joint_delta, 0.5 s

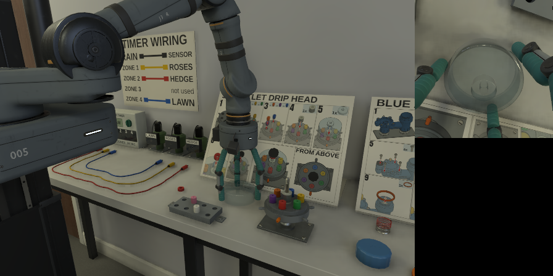R joints -35 -37 57 106 -5 19 -83, 302 430 18, 0 -1 -100, -49 -87 0, 96. Torso joints 824. Base. Camera 614 -211 388, -52 81 -28, 85 53 -4

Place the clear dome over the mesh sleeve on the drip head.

R503498436521488550485497
